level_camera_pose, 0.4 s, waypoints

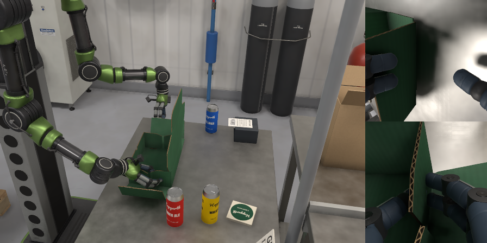R -87 904 1036, 86 51 3, -1 8 -100, 0, tips 0 -8 145, 12 7 146, -12 5 144. L -101 892 1456, -7 70 -71, 16 71 68, 55, tips 0 36 134, 12 -36 135, -12 -36 135. Base. Camera 943, 1 52 85, 100 -1 0
R478726509586551503499508400000t500500500i500500500m500500500 L475723614493570429516571568055t500500500i500500500m500500500 B500500500

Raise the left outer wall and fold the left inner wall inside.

R478728509589545504501508400000t500524486i500480490m500484493 L472721597492562422515578560055
